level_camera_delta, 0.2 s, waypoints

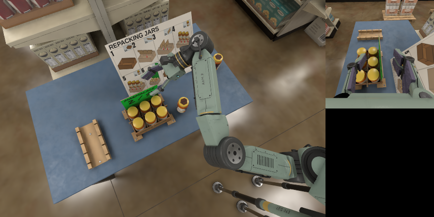R -51 598 314, -75 58 -31, -38 0 92, 70. Base. Camera 823, 0 94 33, 100 0 0

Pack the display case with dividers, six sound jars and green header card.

R529484477500514500500 B500500500
